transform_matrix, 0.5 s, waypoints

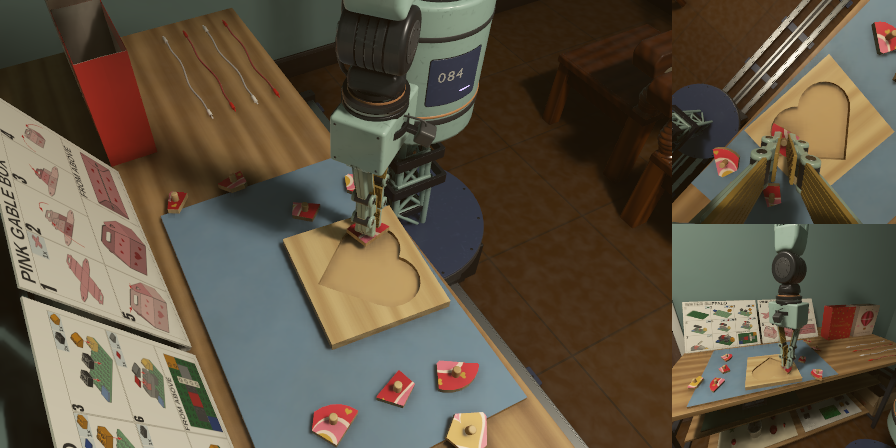R 404 -354 67, 1 0 -100, 58 -81 1, 10. Base. Camera 966 -705 827, -58 30 -76, 46 89 0
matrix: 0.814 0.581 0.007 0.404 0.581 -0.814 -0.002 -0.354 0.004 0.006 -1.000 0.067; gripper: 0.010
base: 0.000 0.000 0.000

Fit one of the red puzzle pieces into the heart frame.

matrix: 0.814 0.581 0.008 0.403 0.581 -0.814 -0.002 -0.353 0.005 0.006 -1.000 0.055; gripper: 0.000
